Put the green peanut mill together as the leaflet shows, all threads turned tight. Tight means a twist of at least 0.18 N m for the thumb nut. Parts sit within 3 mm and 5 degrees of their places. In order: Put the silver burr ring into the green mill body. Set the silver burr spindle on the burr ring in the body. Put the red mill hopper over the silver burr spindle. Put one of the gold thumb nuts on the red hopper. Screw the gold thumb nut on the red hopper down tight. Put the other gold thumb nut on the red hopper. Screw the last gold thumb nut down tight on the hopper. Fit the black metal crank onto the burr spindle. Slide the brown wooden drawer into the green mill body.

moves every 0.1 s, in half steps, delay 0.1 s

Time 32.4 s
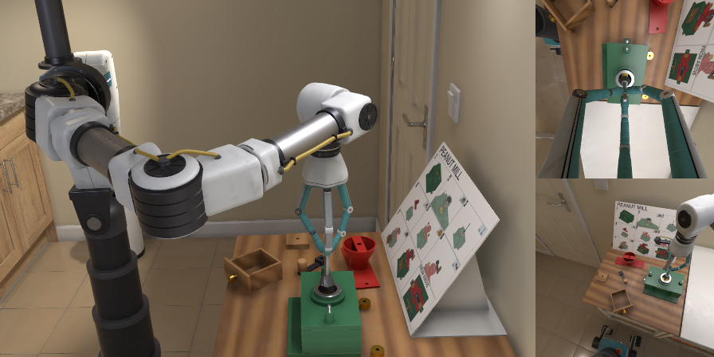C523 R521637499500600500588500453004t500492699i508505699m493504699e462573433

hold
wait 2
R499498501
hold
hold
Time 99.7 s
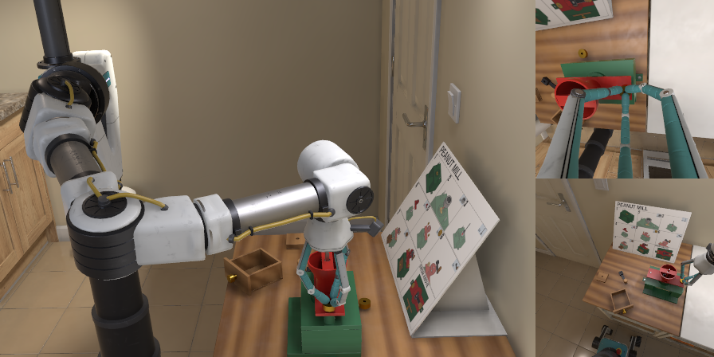C523 R521653479502598518434514427006t500488699i509502698m495505699e443581422

R490514508500636527500i501510503m484505505
R490514508500634527500i502512504m484505505
R490514508501634525500i504512504m485505504
R492514506501634525500i506512504
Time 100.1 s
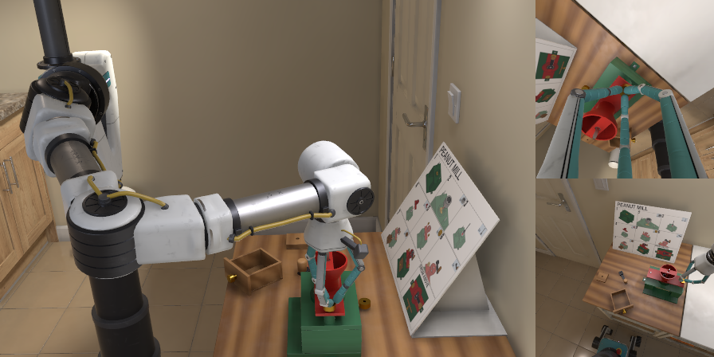C523 R521653478501598518400501499007t500488699i506502698m490506700e443580422

R492514506501636525500i507513505m497501501
R492514506500636527500i509513505m502497498
R492514506501636528500t500500501i510512505m500497498
R492514506501634528500i510512505m505498498
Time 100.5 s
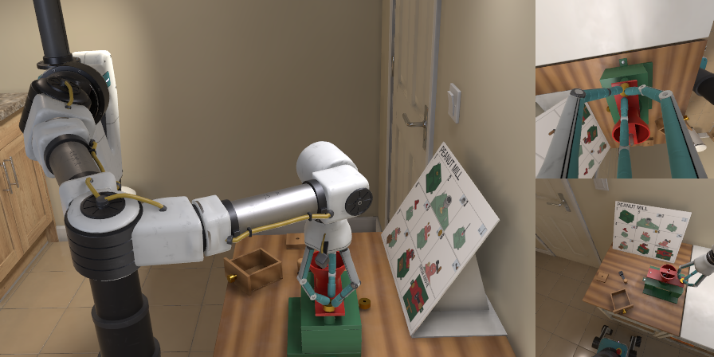C523 R521653479502598518439487578011t500489699i506505698m484508701e443581422

R490514505501634528500i510511505m505499499
R489516506501634528500i510508503
R488516508501636528500i509507503e496502499
R486514509501636528500t500499502i507505503e494502497
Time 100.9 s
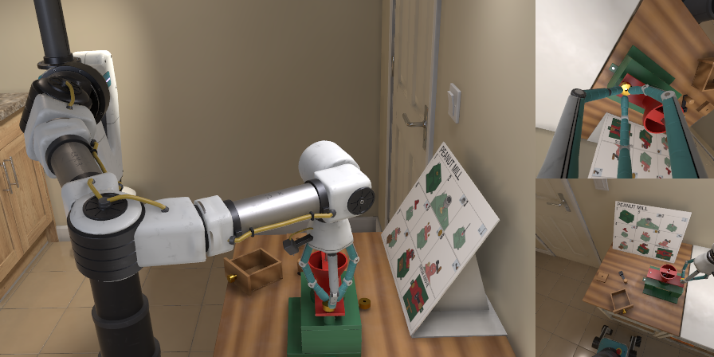C523 R522653478502598518507482598012t500489699i510510700m489506700e443581422

R486512512501628525500i504502502e494502497
R488502513502590518500t500498502i502500501e494502497
R491492513502540510500t500497502i495493498
R494492513501472496500i494493497
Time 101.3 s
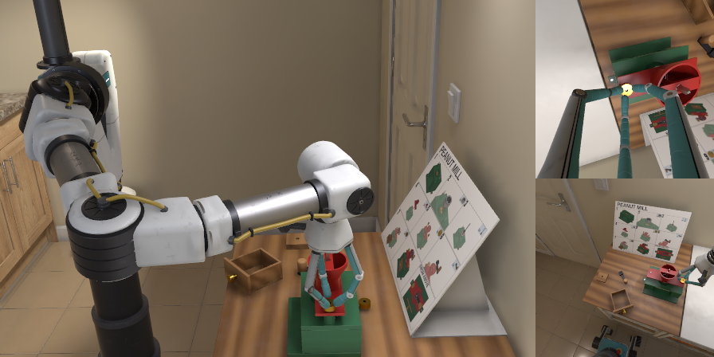C523 R521653478501599517573488567016t500490699i517513703m489507700e443581422

R496492507499418486500m503499499
R496494504499386480500t500499500i498498498m505498498
R497496500500374479500i499499499m503499499
R499498501500370476500t500501499m501500500
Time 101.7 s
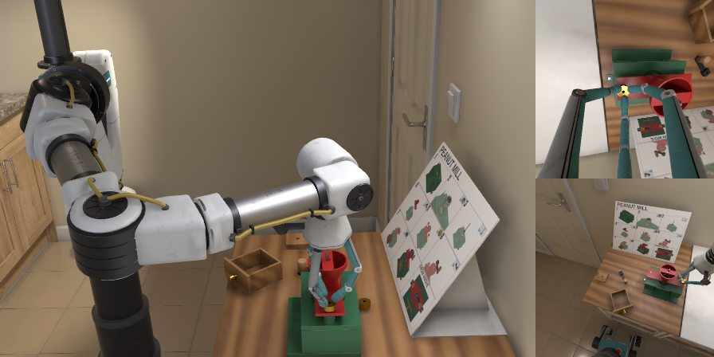C523 R520652479500598517545484588012t500486701i511506700m490506700e443581422

R499498501500376479500m499501500
R497498503499414483500t500502498
R499498504500456492500t500503498
Rt500502499
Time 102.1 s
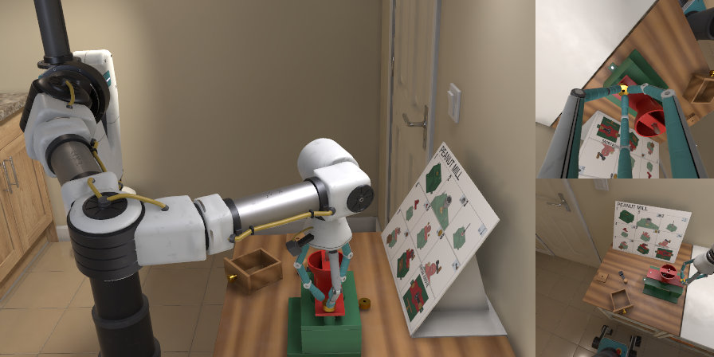C523 R520652479500598518474483595011t500487700i510506699m490506699e443581422

hold
hold
R497496500t500496500i503502500m497502500
R496494502500502500500t500490500i508505500m492504500
R497494503497506500500t500487500i511506500m489506500
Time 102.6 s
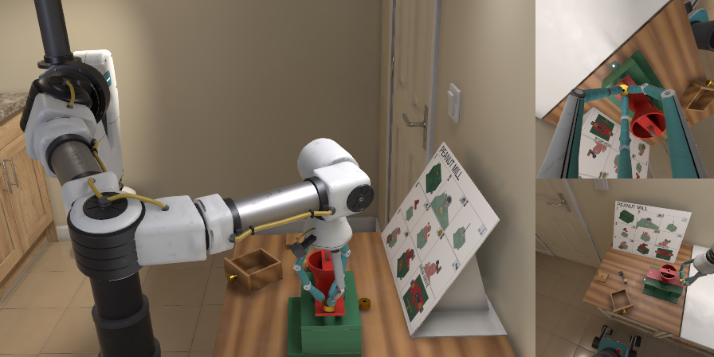C523 R520652479500598518468483593012t500488699i511506699m489507699e443581422

R499496504496512502500
R499496504492520503500
R497496506490524505500
R497496506492522503500
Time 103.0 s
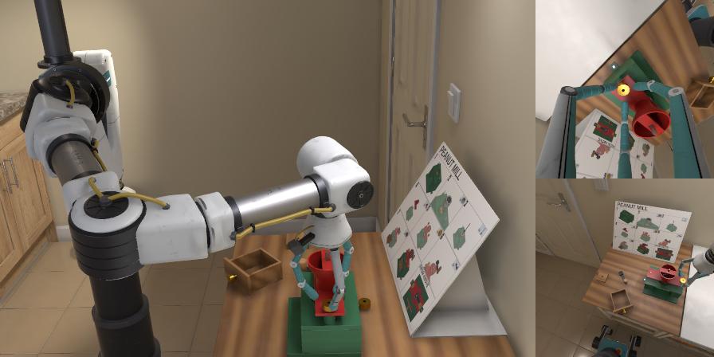C523 R520651479500599515474485595037t500475699i521512699m479512699e444581422

R497498506493518502500
hold
hold
hold
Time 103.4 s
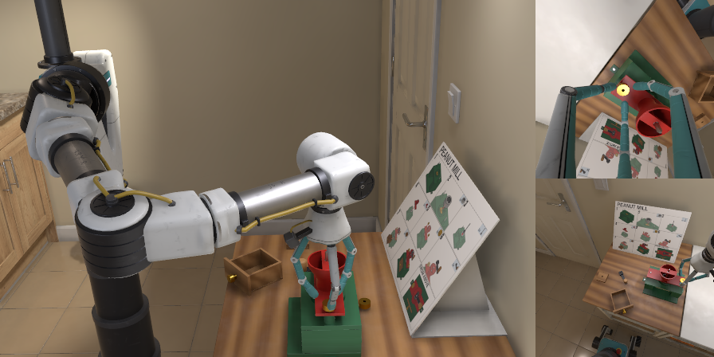C523 R520651479500599511486489598037t500475699i522512699m478512699e445581423

R499500501
R499504501497494500500
R497510503497488500500
R497514503494480500500
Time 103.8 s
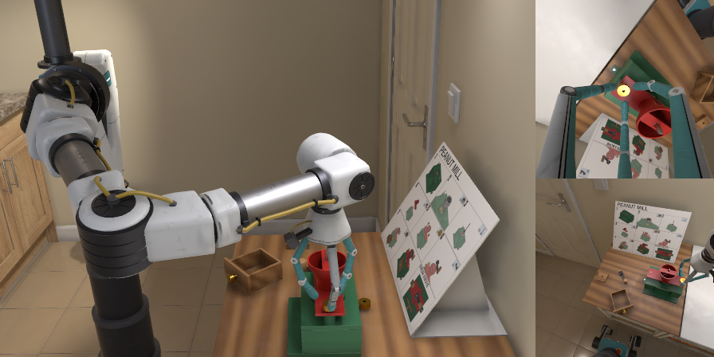C523 R520652479500599510484490598037t500475699i522512699m478512699e446581423

R497518506493476499500
R497518506494476497500
R499514504494482497500
Re501494499
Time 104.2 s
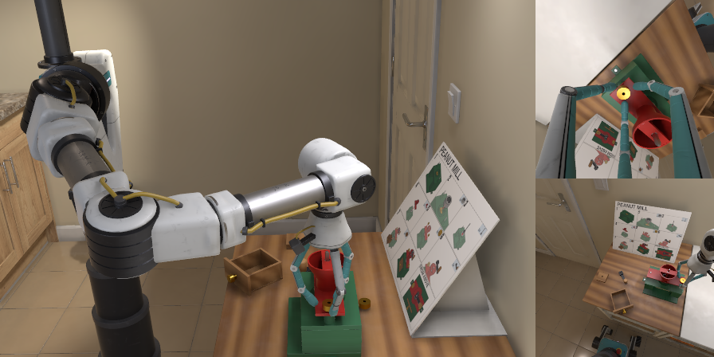C523 R520656479500600507471493595037t500475699i522512699m478512699e447582424

R497500503499496499500
hold
hold
hold
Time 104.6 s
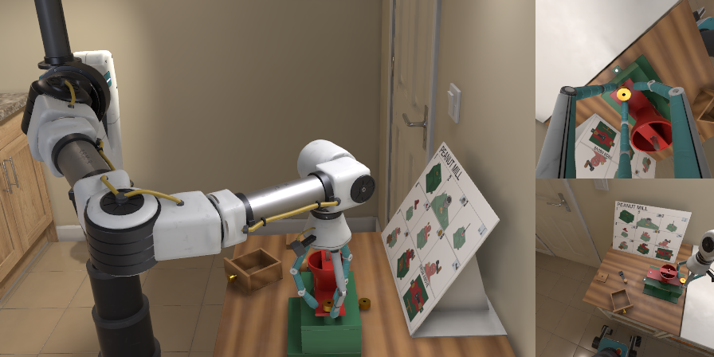C523 R520656479500600506468495595037t500475699i522512699m478512699e448581424

Rt500502500i498499500m502499500
Rt500504500i496498500m504498500
hold
Rt500504500i496498500m504498500
Rt500504500i496498500m504498500
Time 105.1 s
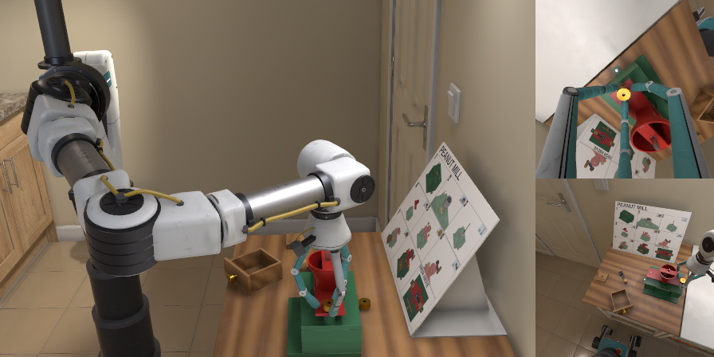C523 R520656479500600506468495595029t500479699i518510699m482511699e447581424

Rt500504500i496498500m504498500
Rt500499500i496498500m499500500
Ri496498500m499500500
Rt500504499i496497498m506496498
Rt500513496i486492494m516491494
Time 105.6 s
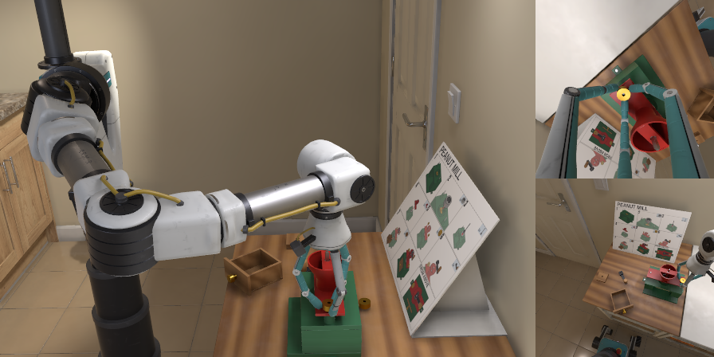C523 R520656479500600506468495595023t500481699i513508699m484509699e447581424

R499498501t500517495i481489492m521488492
R500496500499512501500t500518494i478487490m523487490
R501494501499526501500
R501494501499536501500
R500496500500540503500t500518494i476487489m523484490
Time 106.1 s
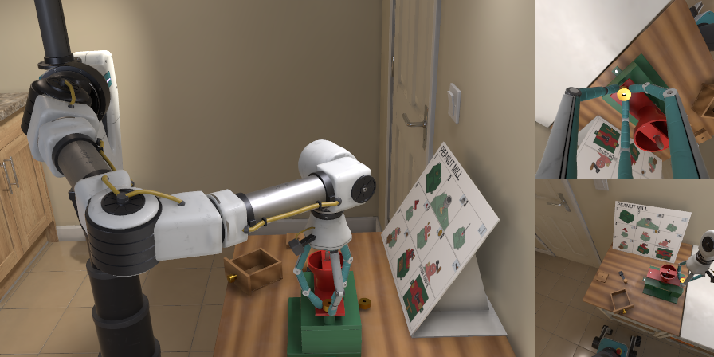C523 R521656479500600505477495597020t500483698i513507699m486510699e448581424

R500496500501540501500t500520493i471486487m525481489
R499496501501540501500t500523492i467485485m526478487
R497494500499540501500t500524491i464486483m526477486
R497494500499538501500i463488483m525476486
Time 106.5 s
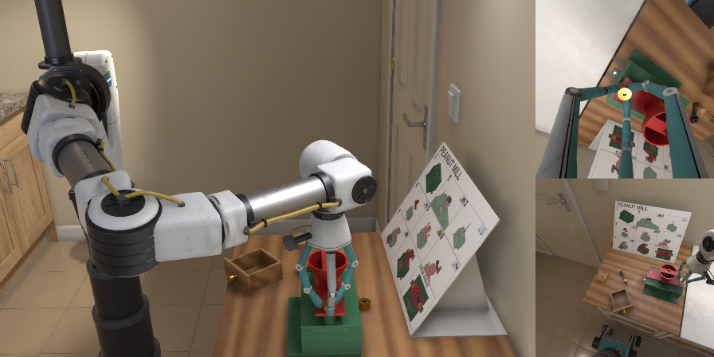C523 R521656479500600506501494600020t500483698i515504699m489512699e448582424

R500494503499526501500i464489484m525473485
R501496501
Ri464492484m524470485
hold
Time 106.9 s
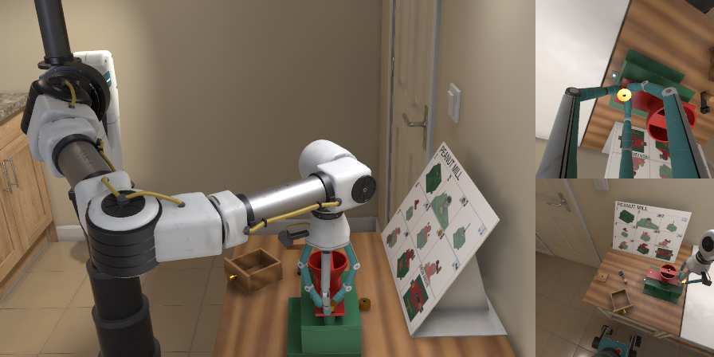C523 R520656479499600505516495599019t500484698i514503698m489514699e448582425

Ri463494484m523468484
Rt500517494i471495489m521482489
Rt500506498i490498497m506492497
Rt500499500i501500500m499500500
Rm499500500
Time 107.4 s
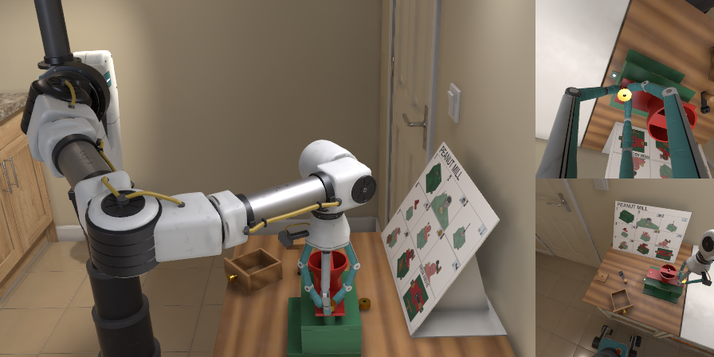C523 R520656479499600505516495599021t500483698i515504699m489515699e448582425

Rt500498500i500501500m498500500
Rt500498500i500501500m498500500
Rt500495500i504504499m494501500
Rt500495501i505507500m493499500
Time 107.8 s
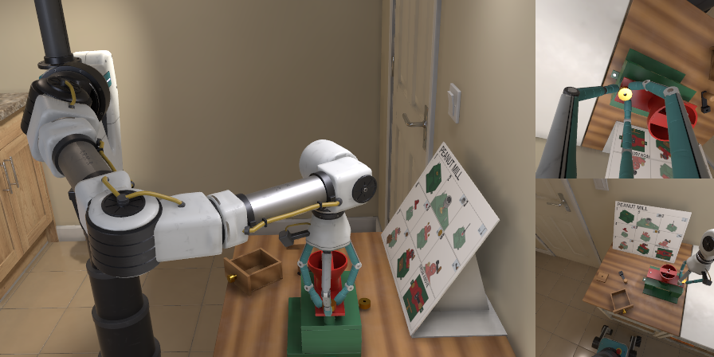C523 R521656479499600505516495599026t500480698i518505699m486515699e448582425

R497496503i504507500m494498500
Ri501504500
R497496503500496500500i500501500m498499500
R497498503500474497500
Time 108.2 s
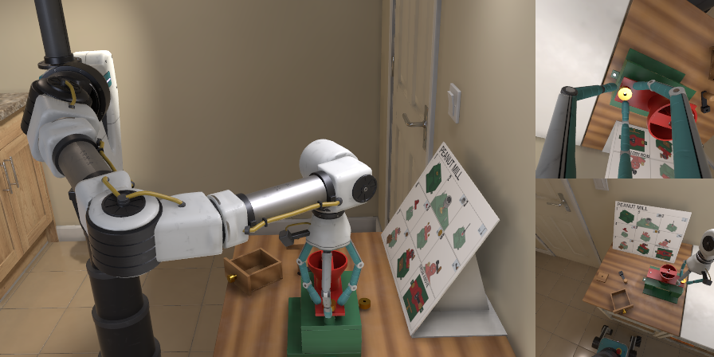C523 R521656479500600505516495599036t500476699i522512699m479513699e448582425

R497498503501448496500m499499500
R497498503500428494500
R497496500500426497500
R499496501500448497500
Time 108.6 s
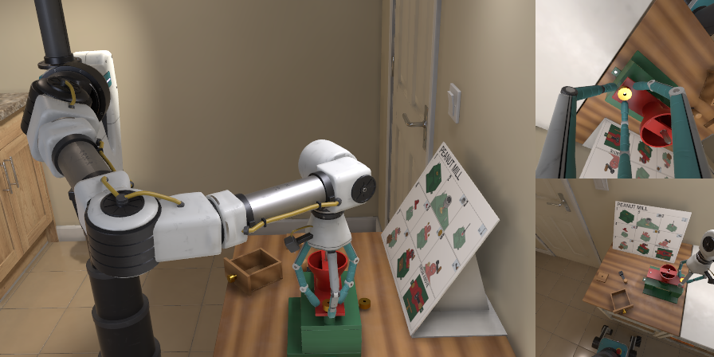C523 R521656479500600506484494599037t500476699i522512699m478513699e448582424

hold
R497498503
hold
hold
